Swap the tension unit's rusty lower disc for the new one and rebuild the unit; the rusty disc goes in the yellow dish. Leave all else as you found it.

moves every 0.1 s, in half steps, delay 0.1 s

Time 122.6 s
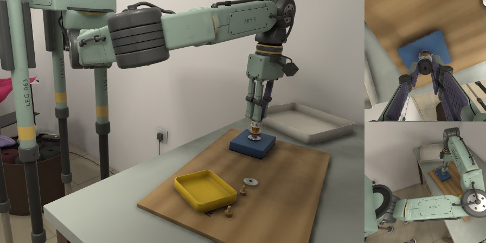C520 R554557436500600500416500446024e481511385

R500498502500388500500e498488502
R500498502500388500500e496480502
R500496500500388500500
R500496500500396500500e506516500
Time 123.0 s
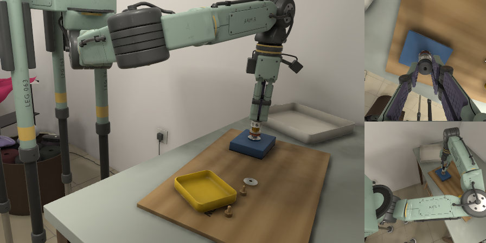C520 R554557436500600500493500400024e481511385

R500496502500434500500
R500496502500474500500
hold
hold
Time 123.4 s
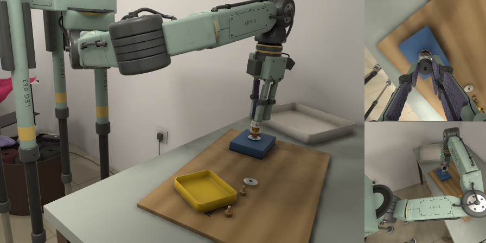C520 R554557436500600500542500409024e482513385

R500498500500504500510
R500500500500514500508
R500502500500546500500e496488500
R500502500500578500500
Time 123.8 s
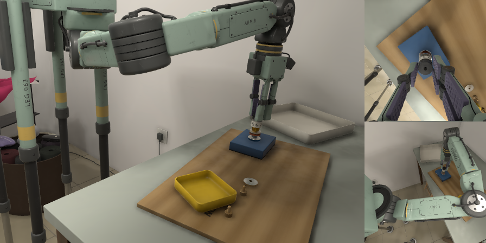C520 R554557436500600500538500408031e482513385

R500500500500596500500e496480502
R500500500500598500500
R500500500500600500500e494478502
R500500500500598500500
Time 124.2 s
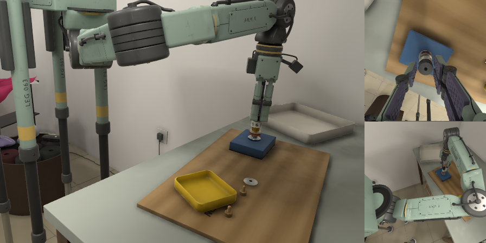C520 R554557436500600500476500403032e481510386

R500500500500598500500e494478502
R500500498500598500500
R500500498500598500500e492474504
R500500498500600500500
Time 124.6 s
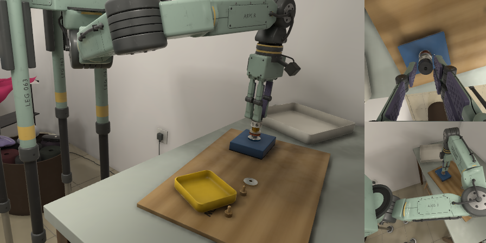C520 R554557436500600500417500444032e480505386

R500500500500600500500e492470506
R500500500500594500481
R500500500500562500500
R500500500500520500500
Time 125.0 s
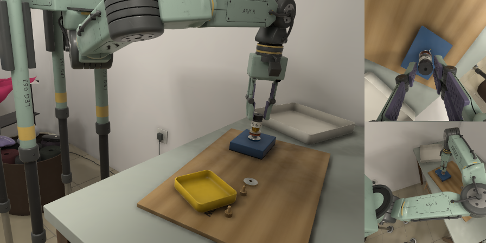C520 R554557436500600500401500512030e478500387

R500500500500466500500e502508498
R500500500500422500500
R500500502500402500500e506526494
R500500502500398500500
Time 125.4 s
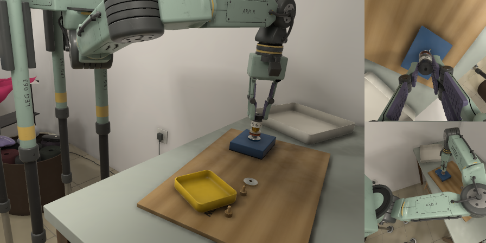C520 R554557436500600500400500504024e479501387

R500498500500400500500e504520496
R500498500500400500500
R500496500500398500500e506520498
R500498502500406500500
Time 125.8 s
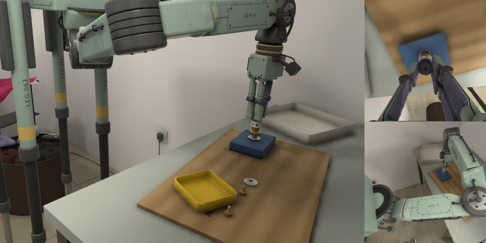C520 R554557436500600500431500428023e480506386

R500498500500440500500
R500500500
hold
R500500500500500500500
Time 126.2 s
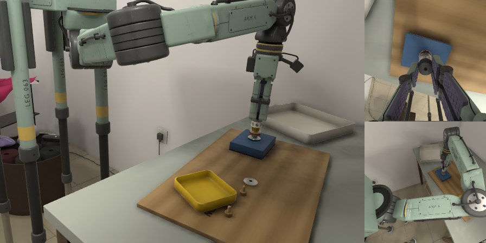C520 R554556436500600500469500405023e481510386

R500500500
hold
R500494500
R502486500e502488504
R514478500500502500500e510482510
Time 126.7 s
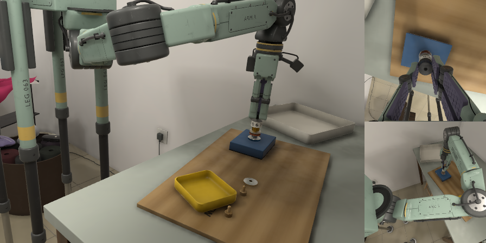C520 R554555436500600500470500405023e481510386

R528478500500506500500e520484516
R552484500500508500500e536490524
R574492498500508500500e550494534
R592498499500506500500e564498546
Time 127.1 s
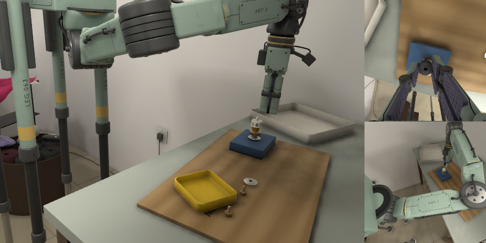C520 R562551436499600500466500406023e485507389

R600502497500508498500e568504552
R590514496498510498500e558508548
R574532498498510498500e546514540
R550556498498510496500
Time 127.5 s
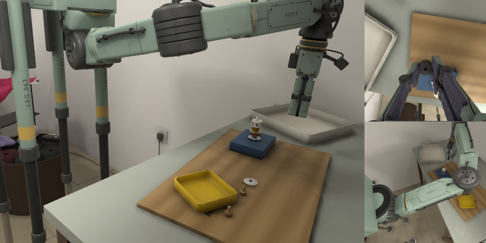C520 R581553435499600500460500408023e499507399

R530578498500510498500
R512586498500508498500
R504582500500506498500e500534492
R500560500e496522492
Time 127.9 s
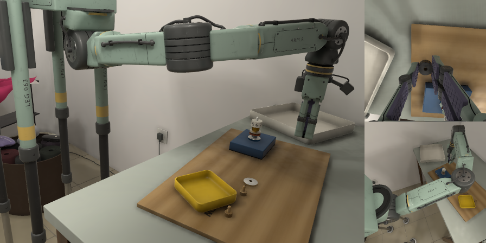C520 R587567435499600500455500411023e503515402

R498542500500502500500
R500526500
R500514500500500500510
hold
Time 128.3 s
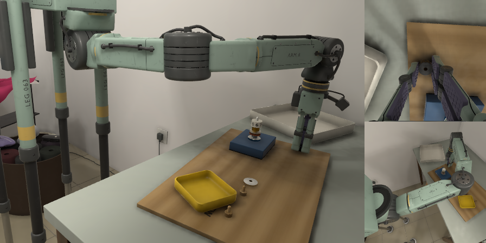C520 R587577435500600500453500412023e503519401

hold
hold
hold
hold
R500488500500500500508
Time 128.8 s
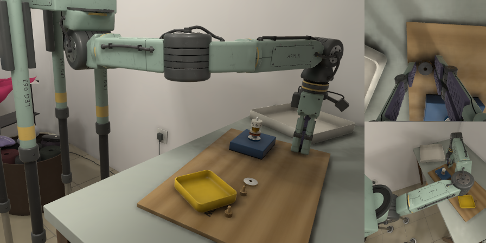C520 R587578435500600500453500412034e503519401

R500474500
R500454502498500498500
R498438502498500494500
R496422500496500490500e488452496
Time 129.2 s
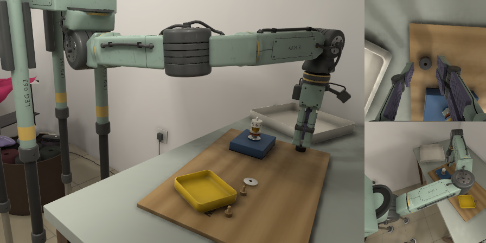C520 R587571435501600499453500412042e503517401

R492414500494500488500
R478422502492500488500
R460442502492500488500
R438464502494500486500e442472460
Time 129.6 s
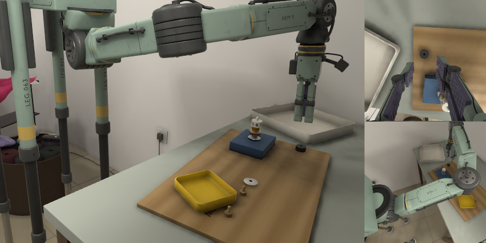C520 R583554436510599494453500412042e499508399

R420482502494500486500e430480452
R408494503494500488500e424486452
R406502503494500490500e426490458
R418508502496500492500e436496466
